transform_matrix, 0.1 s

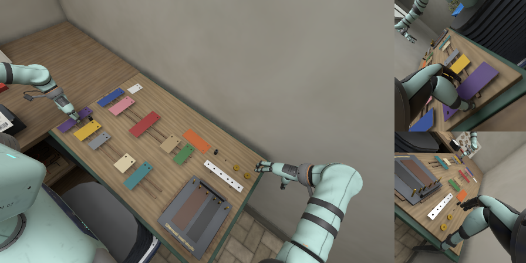R 554 -382 1026, 0 0 -100, 0 100 0, 81, tips 13 -10 103, 18 89 104, 3 90 105. L 297 421 877, 0 -1 -100, -6 100 -1, 37, tips 12 -5 105, 13 -73 105, 5 -37 63. Base. Camera 220 -240 1599, 47 24 -85, 61 -79 11
right matrix: -1.000 0.001 0.003 0.554 0.001 1.000 -0.001 -0.382 -0.003 -0.001 -1.000 1.026; gripper: 0.081; thumb: 0.013 -0.010 0.103; index: 0.018 0.089 0.104; middle: 0.003 0.090 0.105
left matrix: -0.998 -0.058 -0.001 0.297 -0.058 0.998 -0.013 0.421 0.002 -0.013 -1.000 0.877; gripper: 0.037; thumb: 0.012 -0.005 0.105; index: 0.013 -0.073 0.105; middle: 0.005 -0.037 0.063
base: 0.000 0.000 0.000

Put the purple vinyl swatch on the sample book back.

left matrix: -0.998 -0.057 0.000 0.297 -0.057 0.998 -0.012 0.421 0.001 -0.012 -1.000 0.875; thumb: 0.013 -0.006 0.105
